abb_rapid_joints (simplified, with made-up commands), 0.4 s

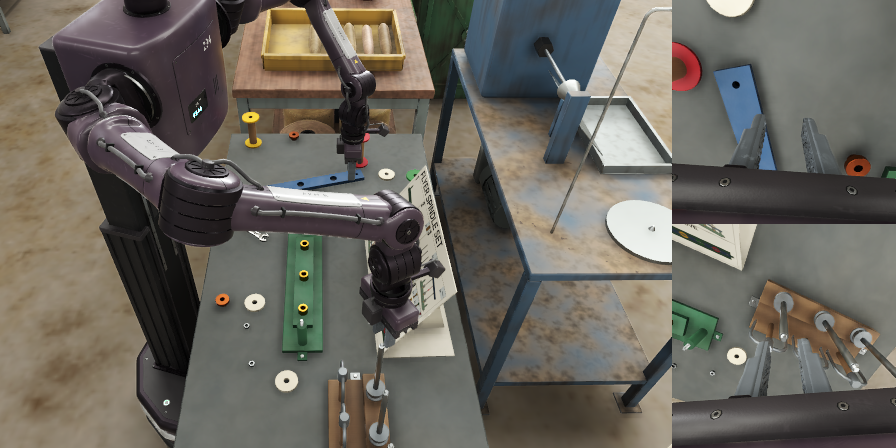R joints 101 34 -122 77 -67 15 -94, 569 -247 267, 0 0 -100, 73 -68 0, 25. L joints 69 72 -118 96 -43 -11 -52, 342 404 71, 0 0 -100, 29 -96 0, 34. Torso joints 870. Base. Camera 621 -809 1124, -18 67 -72, 96 27 2
T_ROB_R: MoveAbsJ [101.3,33.9,-121.7,76.6,-67.2,14.6,-93.9], v10, fine, tool0;
T_ROB_R: g_MoveTo 25.3;
T_ROB_L: MoveAbsJ [69.5,72.2,-118.1,96.4,-42.7,-11.0,-51.8], v10, fine, tool0;
T_ROB_L: g_MoveTo 33.7;
Set_torso [870.2];
Set_base [0.0,0.0,0.0];

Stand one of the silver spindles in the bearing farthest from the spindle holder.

T_ROB_R: MoveAbsJ [97.2,32.8,-122.3,73.7,-64.0,13.7,-94.6], v100, fine, tool0;
T_ROB_L: MoveAbsJ [69.5,72.2,-118.1,96.4,-42.7,-11.0,-51.9], v10, fine, tool0;
Set_base [-0.1,-0.1,0.0];
